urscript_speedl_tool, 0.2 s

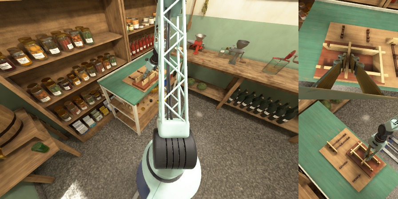R -46 671 976, -38 88 29, 60 0 80, 17. Camera 768, 0 74 67, 100 0 0

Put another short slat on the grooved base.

speedl(in_tool([0.000, 0.000, 0.000, 0.00, 0.00, 0.00]), a=5)
rq_move(206)
